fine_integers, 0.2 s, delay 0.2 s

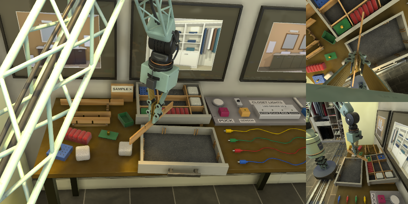R 773 -375 913, 1 3 -100, -64 -76 -2, 4. Camera -110 -226 1633, 80 -13 -58, -10 -99 7
77346,-37470,91335,-29269,10684,63,352

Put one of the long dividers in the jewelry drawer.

72343,-43113,91297,-26005,17208,278,0
